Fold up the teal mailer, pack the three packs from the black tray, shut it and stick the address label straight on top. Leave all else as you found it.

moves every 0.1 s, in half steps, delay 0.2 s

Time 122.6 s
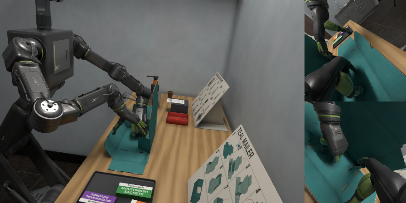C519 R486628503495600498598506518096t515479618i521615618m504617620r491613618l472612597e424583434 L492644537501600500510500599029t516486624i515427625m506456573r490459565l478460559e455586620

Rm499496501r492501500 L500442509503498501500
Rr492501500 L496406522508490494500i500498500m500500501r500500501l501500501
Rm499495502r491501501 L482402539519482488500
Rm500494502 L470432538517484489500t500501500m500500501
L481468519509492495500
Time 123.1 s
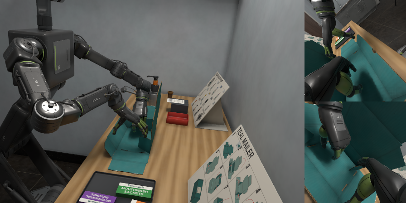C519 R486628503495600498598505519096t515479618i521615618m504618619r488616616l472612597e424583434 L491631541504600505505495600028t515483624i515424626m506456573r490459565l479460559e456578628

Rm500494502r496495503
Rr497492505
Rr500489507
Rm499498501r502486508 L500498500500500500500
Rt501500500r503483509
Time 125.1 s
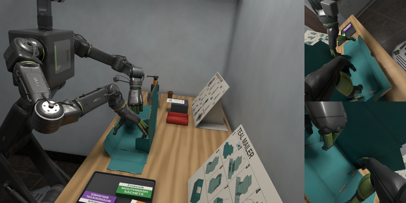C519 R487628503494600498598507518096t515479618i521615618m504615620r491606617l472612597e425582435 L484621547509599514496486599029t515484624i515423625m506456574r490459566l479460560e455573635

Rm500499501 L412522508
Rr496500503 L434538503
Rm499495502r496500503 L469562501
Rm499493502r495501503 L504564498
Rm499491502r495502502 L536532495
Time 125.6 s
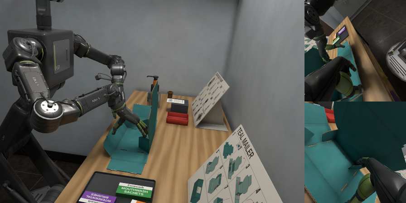C519 R486629503494600499598506519096t515479618i521615618m505621619r492614616l472612597e424583434 L462626551510598516495485599029t515484624i515423625m506456574r490459566l479460560e448579641

R494542489499502514500m499490503r494502502 L554502492
R493550488501502502500m499489503r493501501 L562484490
R493556486503504492500m498489504 L554484492
R493558486505504488500m499492503r493499500 L533488494i499499500
R492560493504500486500t494506502i500499500m501496501r501494502l500498502 L516494496
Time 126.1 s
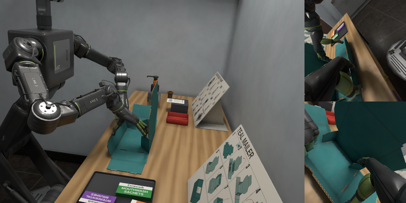C519 R486630503502600500598498518096t519476617i521615618m503620618r487618617l472612597e420585433 L472631550509598516495484599028t515484624i516424626m506456574r490459566l479460560e450579638

R499552494503498492500t492510504i500497501r505492503 Li498496500
R502538495t499510504i500496502 L503484501
L496442505498498501500i499496500e508470511
L497418506494498501500
R497528495 L513432511488498504500i500501500
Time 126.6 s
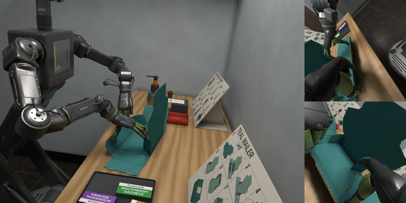C519 R486634502517598503597483518096t515486621i521612620m506622617r485622614l472609599e414589431 L475627549509598516495485599029t515484624i515422625m506456574r490459566l479460560e452575638

R497524495499500516500i500499500 L529450516480496506500
L536458517479496507500
R497522495t500489496i500504499m498495503r502495502l500503497 L535462520480496506500
R497520495t500490496m497494503r503494503 L538466521481496508500
R497518495m497493504r503492503 L539470522481494508500
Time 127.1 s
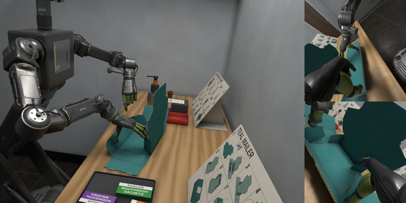C519 R486634502517598503597483518096t515489622i521610620m506622617r485622614l472609599e414588431 L480610553506600501492500600029t515484624i515423625m506456574r490459566l479460560e449570646

R498516496t501496498m496491504r504491504 L539470522481494508500
R497516495m496489505r504490504l500501500 L542474532481492508500
Rm496488504r504489504 L555482553482488509500
R495518496t501500500m495488504r504489504 L555494575483484511500
Rm495488503r503490504 L538504593483482511500
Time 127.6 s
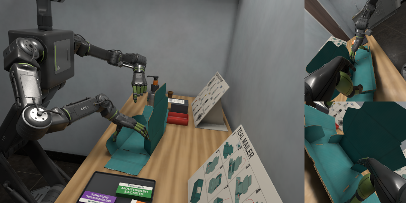C519 R487633502516599503597484518096t515479618i521615619m506620619r486619614l472613596e415588431 L491603560499599483485517598029t515484624i515423625m506456574r490459566l479460560e444569651

Rm495489503r503491504 L517512604483482511500
L505516608484482508500e436488550
Rm496490503r503492504 L501516610484482508500e437486544
Rt499500500m496491503 L501516610484482508500e444486536
Rr504494503 L500516590488486507500e459488526
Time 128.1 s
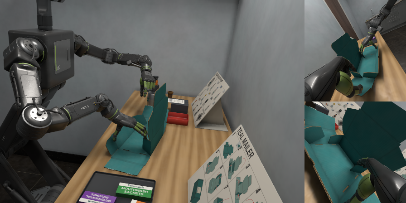C519 R487633502516599503597484518096t516479618i521615619m505615620r487615616l472613596e415588431 L498605587494594467467530590029t515484624i515423625m506456574r490459566l479460560e429568663

Rm495492502r504494503 L501508549
L501502511499498503500
hold
Rr505495503
hold
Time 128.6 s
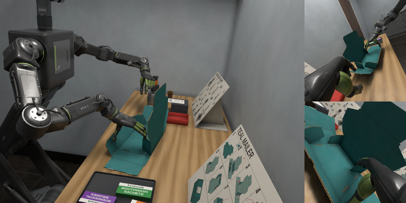C519 R487633502516599503597484518096t515479618i521615619m505615621r487615617l472613596e415588431 L498607602494591459459535584029t515484624i515423625m506456574r490459566l479460560e423566666

Rr505495502
L500500496
Rm495491501r505495502
L500498496
Rr505496502
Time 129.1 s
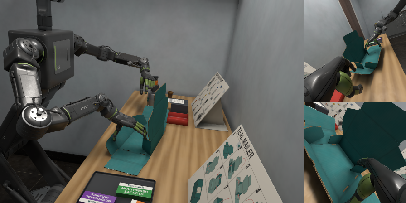C519 R487633502516599503597483518096t515479618i521615619m505616621r487615617l472613596e415588431 L497607602493591459459535584029t515484624i515423625m506456574r490459566l479460560e423566666

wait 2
R497520495r506496501 L501500497
R499518494m494491501
R500514496m494491501
R500510496
Rr505498501
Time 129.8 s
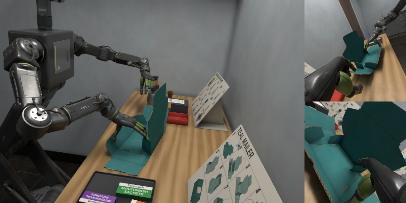C519 R487633502516599503597484518096t515479618i521615619m505615620r487614617l472613596e415588431 L497607602493591459459535584029t515484624i515423625m506456574r490459566l479460560e423566666

R499512494
Rm496494501r504500501
Rm496495501
Rr503501501
R500514496m496495501r503501500
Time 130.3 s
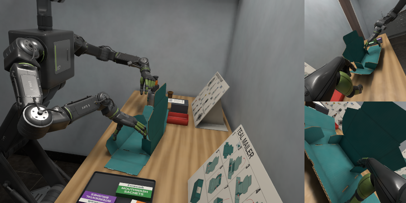C519 R487632502514599503597486518096t515479618i521615619m503613620r489613617l472613596e415587431 L498607602493591459459535584029t515484624i515423625m506456574r490459566l479460560e423566666

R502512495m496495501
R502512495r503501500
R502510495r502501500
R501510493m496495502
Rm497495502
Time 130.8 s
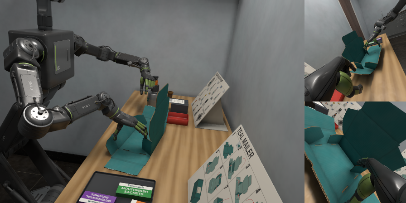C519 R487632502514599503597486518096t515479618i521615619m503615620r489615617l472613596e416587431 L498607602493591459459535584029t515484624i515423625m506456574r490459566l479460560e423566666

Rr501500500
Rr501500499
Rm499495502r500500499 L497496495502502499500t500497500i500504500
R498508496499506512500m499496502e515494508 L481494472505516488500t500488500i500512500
R500504500499510519500 L457492444512534476500i500512500
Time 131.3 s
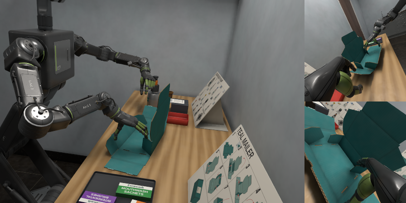C519 R488632502513599503597486519096t515479618i521615619m502615620r489616616l472613596e416587431 L498607602493591459459535584029t515484624i515423625m506456574r490459566l479460560e424566666

R503502501497512524500m499496502r499500500 L446492427516542471500t500489500i501512500
R503502501497512524500m499496502 L444494423517542468500t500495500i501506500
R502504499497512524500 L447502422513536473500i500504500
R500506500497514524500m499497502 L455512420507530478500t500497500
R500506500497514524500r498499501 L462522416501520484500t500498500i500504499
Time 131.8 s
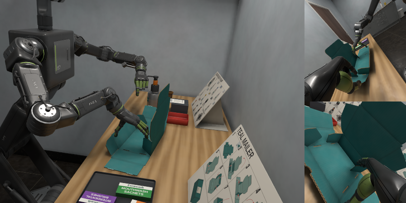C519 R488630504503600502599497512096t515479618i521615619m503615620r489616616l472613596e422585434 L488606588503595470492530595009t515471624i516437626m506457574r490459566l479460560e425566665

R500506500498512526500m499497502 L468532413497512490500t500499500i500501500
R501512497498510522500m500498502r497499501 L470540409495508491500t500499500i500499500e524536469
R497522495 L471544407494506492500i500498500e524540465
R494528492 L472544408492506493500e521546459
R493532490r496498502 L470546405491506496500e520552453
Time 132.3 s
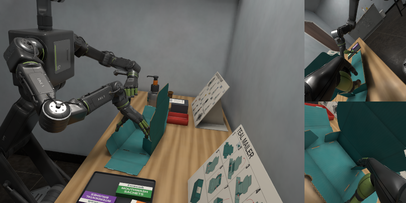C519 R489628506489599500599511502096t515479618i521615619m504614621r489617616l472613596e429585440 L477615563512595470514528595006t515469624i516439625m506456574r490459566l479460560e432577657

R494534489m499498501 L476546407493504495500e522550448
R494538489r495498502 L481550408495502496500
L486556410496502497500
Rm499497501 L490558413
Rr494496503 L496540441
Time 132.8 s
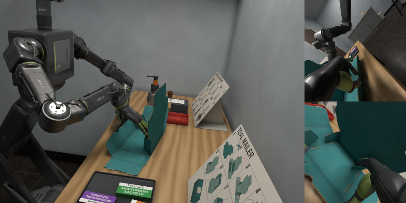C519 R488628506492600500600508502096t515479618i521615619m504616620r489617615l472613596e428585440 L470627540515592464519533593006t515468624i516439625m506456574r490459566l479460560e437588645

L499516476
Rm499496501r494495503
hold
Rm499495501r493494503
Rm500495501
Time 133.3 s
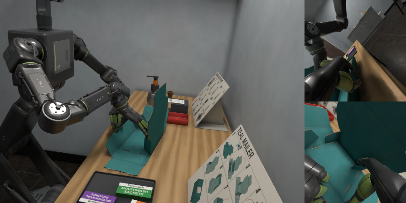C519 R488629506493600499600507502096t515479618i521615619m504617620r489618615l472613596e428586440 L468636528515592463520534592006t515468624i516439625m506456574r490459566l479460560e439595635

L505500497
Rr493494504 L507500496
hold
Rr493493504
L504500498
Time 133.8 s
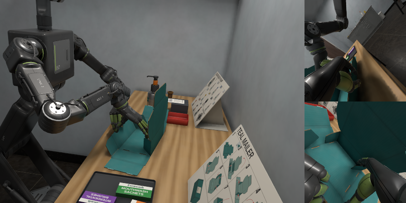C519 R488629506493600499600507502096t515479618i521615619m504615620r488617615l472613596e428586440 L469635528515592463520534592006t515468624i516439625m506456574r490459566l479460560e439595635

hold
Rm500497501r493493504
L509498495
R495534487m500498501r493493504 L520488492
R494534489 L532482488
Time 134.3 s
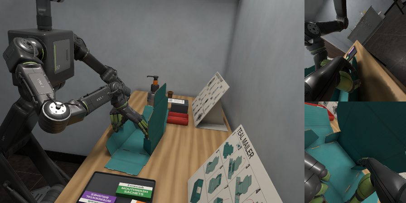C519 R488629506493600499600507503096t515479618i521615619m504614620r488617616l472613596e428586440 L469635528515592463520534592006t515468624i516439625m506456574r490459566l479460560e440595635

R493532490r493492504 L535482489
L533486489
L532488488
Rm501500500r495491504 L528490490
Li499499501
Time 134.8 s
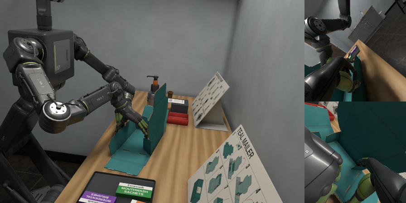C519 R488629507493600499600507502096t515479618i521615619m504614621r486617616l472613596e428586440 L477631526515592463520534592005t515468624i516439625m506456574r490459566l479460560e444593631

R493536488503504514500m500501500r496490504
R493542486503504501500r496490505
R493546486503504489500m500502499
R493546486505504484500r497490505 Li499498500
R492540489504504486500m500501499r498488505
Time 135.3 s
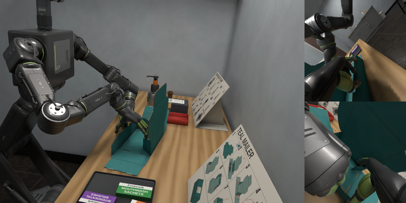C519 R488630506499600499600501502096t515479618i521615619m504614621r486617616l472613596e426587439 L479630525515592463520534592005t515468624i516440626m506456574r490459566l479460560e445593630

R494532489504504498500r498488505 L501500497
Rr498487505
Rr499487505
Rr499486505 Li499498500
R498522492r499485505
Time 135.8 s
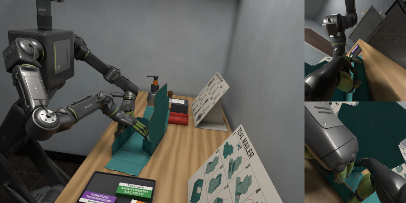C519 R488633506517599500599483502096t515479618i521615619m504616620r486619615l472613596e419591437 L479630525515592463520534592005t515468624i515439625m506456574r490459566l479460560e445593630

hold
Rr499484506 L499500498
Rr499484506
Li499498500
Rr499483506 L500500500
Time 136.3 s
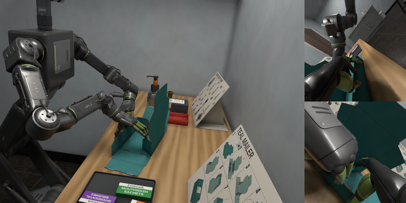C519 R488633505517599500599483501096t515479618i521615619m504616620r487618615l472613596e419591437 L479630525515592463520534592006t515468624i515439625m506456574r490459566l479460560e445593630

hold
hold
R499522494t500503502i500495502m500497502r500485506l500497503
R499520494t500504502m500495503r500491505l500496503
R502520495t500501500i500498501m499500500r500493504
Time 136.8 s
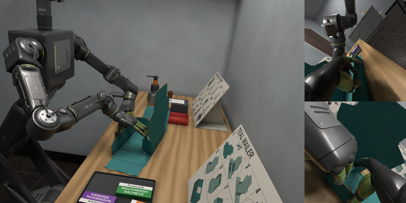C519 R488633505517599500599483501096t515479618i521615619m504616620r487618615l472613596e419591437 L479630525515592463520534592006t515468624i515438625m506456574r490459566l479460560e445593630

R502518495t500503501i500498501m499499500r500494503 L500498504t500507500i499492500
Rt500507502i500496502m499497500 L499488532t500516500i499481500
R501516493t500510503i500494502m499495501 L500478564503500501500i499479500
R501514493t500504501i500498500m499497500r499490505l500497502 L509464577507498505500t500509500i500490500
R502514495m499497501r499489505l500496503 L520452577509496509500i501500500
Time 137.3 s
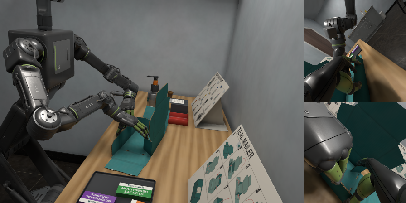C519 R489633505516599500599484501096t515486621i521607623m505615620r488618616l472609599e420591437 L479628532515592464520533592027t515481624i514422625m506456574r490459566l479460560e443591636

R502512495i500501500e509490500 L528446575512496510500i501504500e504448543
R501512493t500502501 L533446571512496510500t500491500i500505500
Rt500503501i500499501m499498501 L543448561511494512500t500487500i500512500
Rt500505502i500498501m499497501 L557450552510492515500i500512500
Rt500506502i500497501r500490505l500499500 L571454537508492519500t500496500i500508500
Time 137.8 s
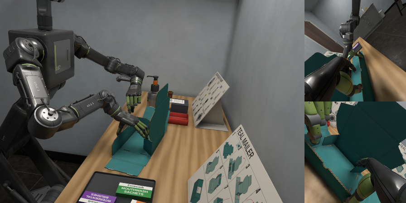C519 R489632505515599501599485501096t516487621i521607623m505613621r488617617l472605602e421590437 L487614552508596473513526596021t515477625i515425625m506456574r490459566l479460560e443579646

Rt500507502i500497501m500496501 L582458527506490520500t500498500i500505500
Ri500497501m500497502r500490504l500499500 L586464527505488518500t500497499i500504499
Rt499507502i500496502m500494503r500486504l500498502 L580470532506488515500t500501500i500501500
Rt499504502i500498502m499495503 L561482551504490512500t500496499i500505499l500500499
Rt499502501i500500501m499497502 L541494573502494508500t500502500i500499500l500501500e505478506
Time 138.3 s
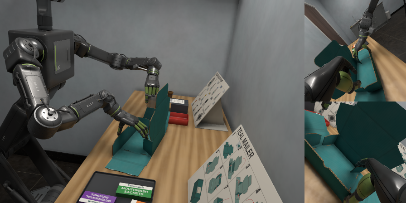C519 R489632505515599501599485501096t516489622i521603624m505611622r488616618l472603602e421590437 L507604562494597478499522598009t515470624i515436625m506457574r490459566l479460560e453572638

Rt499501501i500502500 L526506588501494506500t500496499i500504499
Rt499500500 L519512596500494504500t500501501i500499501
Ri500502500m500500501 L516514595502496504500
Rt500501500 L514512592502496504500
Rt500501500i500502499 L508506554t500501500
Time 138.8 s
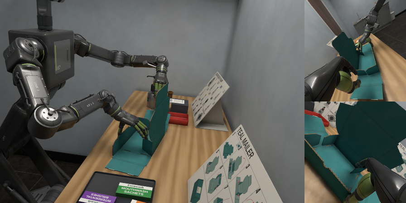C519 R489632505515599500599485501096t515487622i521603625m504608623r487614618l472602604e421590437 L515605586489597478492521597008t515470624i515436626m506456574r490459566l479461560e452569642

Rt500499500 L502502517
Rm499500500
hold
Rt500501500
Ri500501500 L499498498501500502500
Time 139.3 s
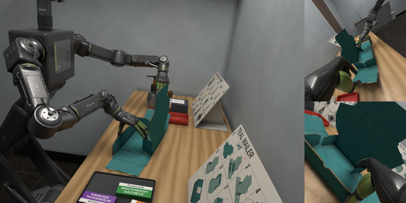C519 R489632505515599500599485501096t515485622i521605624m505609624r488614618l472602604e421590437 L516606593488597478491521597009t515471624i515436626m506456574r490459566l479461560e451568643

R497516495t500501500r500491503l500501500
R497514495t500499499i500503498m500502499r500494502l500504498
R497510495t500497498i500505497m500504498r500498500l501506496
R497508495t499496498i500506496r500499500l501505497
R500506496m499503499l500504497
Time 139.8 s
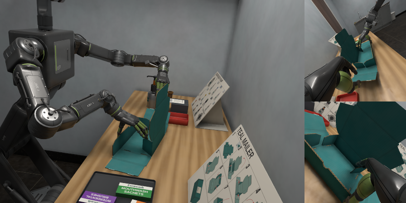C519 R489632505515599500599485501096t516484621i521606624m505610623r488615618l472604602e421589437 L516606593487597478491521597009t515471624i515436626m506456574r490459566l479461560e452568643

Rt499498499l499504497 L497498499
Ri500504497m499501500r500496502
Ri500504497m499501500r500495502l500502498
Rr500494503
Rr500493503
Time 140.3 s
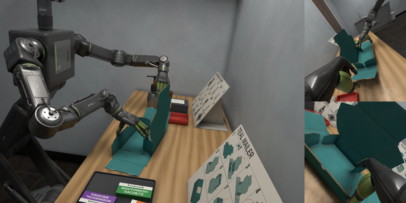C519 R489632505513599501599487501096t515480619i521608623m505614621r487617616l473606601e421589437 L516606593487597478491521597009t515471624i515436626m506456574r490459566l479461560e451568643

Rt500501500m499500500r500493503
R502508495r500492503l499503498
R503510494m499499500r500492503
R503512494t500501501r500491503
R503512494
Rr500491504
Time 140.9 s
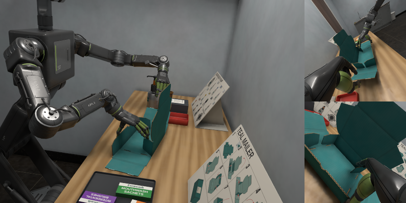C519 R490632505514599501599486501096t515481619i521608623m504614621r488616617l473606601e421589437 L516606593487597478491521597009t515471624i515436626m506456574r490459566l479461560e451568643

Rm499499501
hold
Rt499502501
Rr499491503 L500518500
L503552505
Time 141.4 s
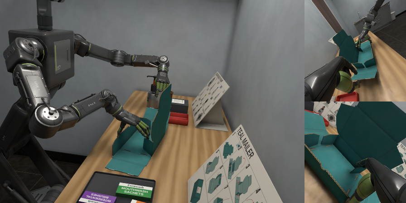C519 R491631505514599501599486501096t515480619i521608623m504613622r488614618l473606601e421589437 L516606593487597478491521597009t515471624i515436626m506456574r490459566l479461560e452568643

Rl499503498 L505578509
L506586508500498500500
Rl499504497 L505580504t500511500i500489500e502524478
L501570497497496499500t500513500i500487500e501522481
Rm500500499l499504497 L496552488489490501500e493526490
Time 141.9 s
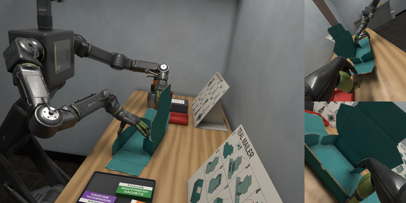C519 R491631505514599500599486501096t515481620i521609623m503613622r488613618l472607600e421589437 L517623595487597478490521597010t515471624i515436626m506456574r490459566l479461560e452575638

L492530481480482504500
Rt500501500 L490516476476478506500i499493500
L490512472474476507500
R497514495t501500499 L490512469474476507500i499493499
L492510463475478504500
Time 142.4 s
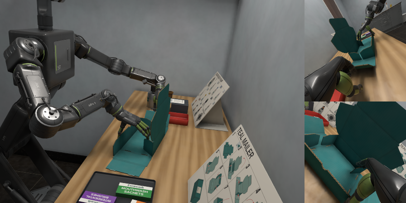C519 R491632505514599500599486501096t514482620i521609623m503612621r487613618l472609599e422589437 L516634592488592462476535591027t515483624i515425626m506456574r490459566l479461560e447583638

L495506455477482503500
L498506445480486501500
Rt499500500r500491504 L500506436481490499500
L499506433481490499500i500501501
L497498438486492499500
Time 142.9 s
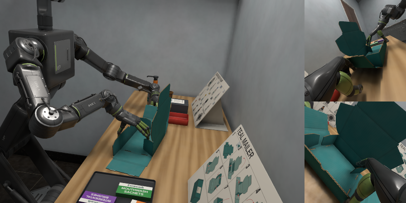C519 R491632505514599500599486501096t516482619i521609623m503613621r487614618l472609599e421589437 L516637579494581441460552576031t515484624i515420625m506456574r490459566l479461560e441592636

L495480448492494497500i500502501e491508500
Rt498500501 L492464455
L489454458501502497500i501500500
L489460467502504499500
L492478481
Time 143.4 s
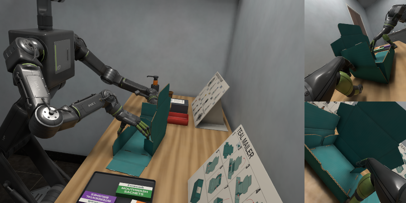C519 R491632505514599500599486501096t515480619i521609623m503613621r488614618l472610599e421589437 L515632564498575434457559569029t515484624i515424626m506456574r490459566l479461560e439594635

Rt500502501r499491503
L499500498i500498500
Rt500503500
R497512495l500501499
hold
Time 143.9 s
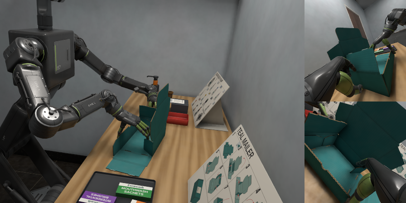C519 R491632505514599500599486501096t515482620i521609623m503613621r488613618l472610598e421589437 L514628561497575434458559570029t515484624i515423625m506456574r490459566l479461560e440594636

R499510494r498491502
R499508494l499503498
Li499499500
Rr499494502
R498510496r499496502l501500500
Rt499500501l501499501
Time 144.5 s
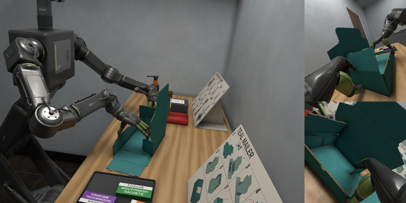C519 R491631505514599500599486501096t515482619i521609623m503613621r487610618l472611598e422589437 L514628561497575434459559570029t515484624i515423625m506456574r490459566l479461560e440594636

Rr500497502
hold
Rr500496502
Rt500501500 Li500498500
Rr500495502
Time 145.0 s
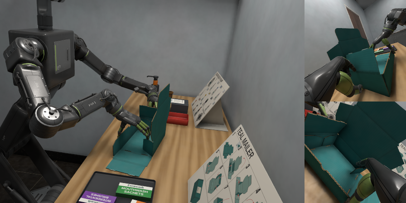C519 R491631505514599501599486501096t514481620i521609623m503613621r487613618l472610598e422589437 L514628561497575434459559570029t515484624i515423625m506456574r490459566l479461560e439594636

Li501498500
hold
R500508496r499495502
R502506495 Li500499500
Rt501500500
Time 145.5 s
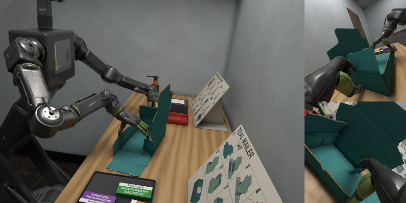C519 R491631505514599501599486501096t515481619i521609623m503613621r488613618l472610598e422589437 L514628561497576435458559570029t515484624i515422625m506456574r490459566l479461560e439594636

hold
hold
L490478469503506496500i500499500
L484460443508512494500i500500501
Rt499501500 L484462443513518491500i500499500
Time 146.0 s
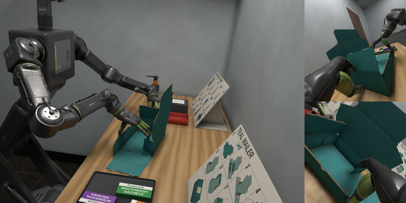C519 R491631504513599501599487501096t516481619i521609623m503613621r487614618l472610598e422589437 L514628561497576435459558570029t515484624i515422625m506456574r490459566l479461560e440593636

Rr501494502 L486476460518522491500i500498500
Rr502494502 L490488476520526492500
L491498487523526492500
L492502489525526491500
L490502489525526491500e536468479
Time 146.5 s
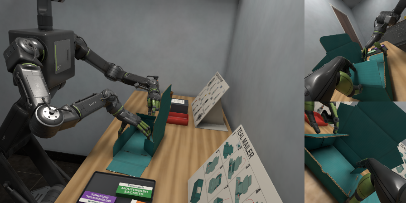C519 R492631504513599501599487500096t516481619i521609623m503613621r487614618l472610598e422589437 L510622551492585448478550584029t515484624i515422625m506456574r490459566l479461560e448587632

Rr502493503 L490502489525524491500i501500501
Ri500503498 L491504491527524490500
Ri500503498 L491506491526522489500i501501501
Ri500503498r501492503 L492506493527520486500i500502500
Rt498500500i500504497r501492503 L490506494528522485500
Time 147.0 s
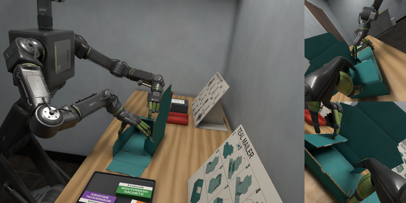C519 R492631504513599501599487500096t516481619i521609623m503613621r487615618l472610598e422589437 L508623549490595471503529596030t515484624i515421626m506456574r490459566l479461560e456580627

L491510496528522485500
L492522502521522489500i501502500
Rr501492502 L495532507515520494500t500495500i500507500
L497534508512512496500i500506500
L499530507510504497500t500495500i500507500
